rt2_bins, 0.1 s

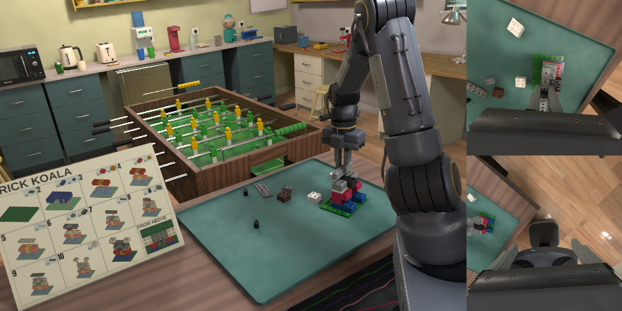R 376 -34 380, 0 0 -100, 0 -100 0, 110. L 383 354 128, 0 0 -100, -45 -89 0, 14. Base. Camera -637 341 642, 86 29 -41, 28 -96 -10

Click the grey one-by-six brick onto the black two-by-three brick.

0 128 128 128 128 128 128 0 128 128 125 128 128 128 254 128 128 128
